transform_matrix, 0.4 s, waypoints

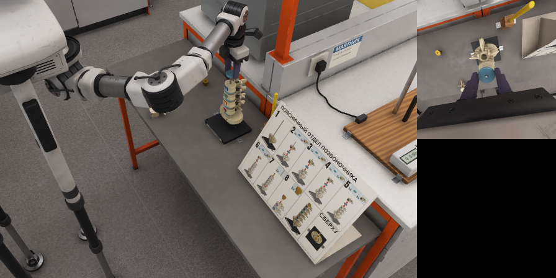R 746 -157 275, 1 0 -100, -1 -100 0, 36. Base. Camera 80 -1032 1171, 36 55 -75, 84 -54 1
matrix: 1.000 -0.014 0.005 0.746 -0.014 -1.000 0.003 -0.157 0.005 -0.003 -1.000 0.275; gripper: 0.036
base: 0.000 0.000 0.000

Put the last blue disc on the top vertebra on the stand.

matrix: 1.000 -0.014 0.005 0.746 -0.014 -1.000 0.003 -0.157 0.005 -0.003 -1.000 0.247; gripper: 0.035
